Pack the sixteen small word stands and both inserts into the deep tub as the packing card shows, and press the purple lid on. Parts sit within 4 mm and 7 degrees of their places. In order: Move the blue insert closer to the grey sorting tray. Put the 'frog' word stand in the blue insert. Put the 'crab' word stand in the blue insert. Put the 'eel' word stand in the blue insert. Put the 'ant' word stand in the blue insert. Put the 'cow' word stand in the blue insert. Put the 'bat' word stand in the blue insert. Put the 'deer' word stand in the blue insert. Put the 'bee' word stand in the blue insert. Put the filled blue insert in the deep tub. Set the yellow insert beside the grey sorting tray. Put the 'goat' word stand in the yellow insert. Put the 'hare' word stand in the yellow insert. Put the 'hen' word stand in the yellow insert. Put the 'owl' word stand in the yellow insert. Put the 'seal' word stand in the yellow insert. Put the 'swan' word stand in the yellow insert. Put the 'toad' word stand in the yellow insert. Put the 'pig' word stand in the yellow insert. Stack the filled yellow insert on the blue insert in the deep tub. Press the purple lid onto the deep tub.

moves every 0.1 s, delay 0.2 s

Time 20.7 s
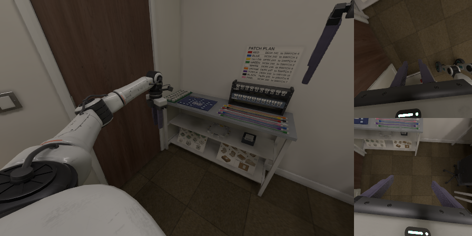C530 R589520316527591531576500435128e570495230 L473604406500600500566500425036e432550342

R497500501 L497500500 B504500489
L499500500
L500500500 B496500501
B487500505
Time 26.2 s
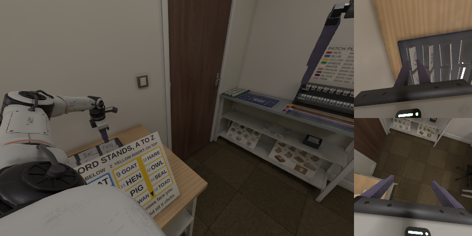C530 R588520317527591531576500435128e570495230 L391630406488598514565519426024e404539326

hold
hold
L499507501
L498514503501501500500
L497520504
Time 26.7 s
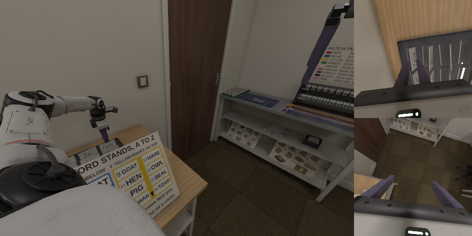C530 R588520317527591531576500435128e570495230 L391631407488598514565519426024e404540326

L496523504500501501500
L497520504
L498513502
L499505501
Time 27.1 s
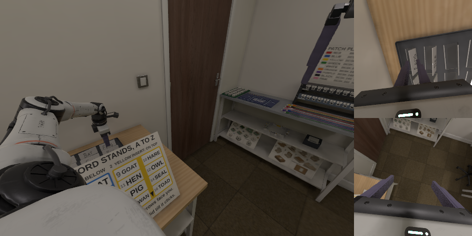C530 R588520317527591531576500435128e570495230 L390639408487598515563519425024e407544329

hold
L500500500
L500500500500500500476
L500500500
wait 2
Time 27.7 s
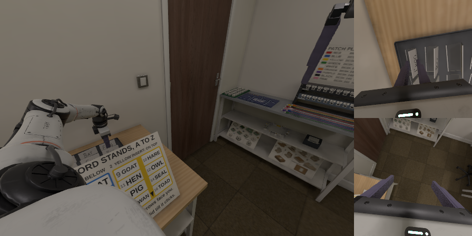C530 R588520317527591531576500435128e570495230 L389641408487598515563520425024e409546330

hold
hold
hold
hold
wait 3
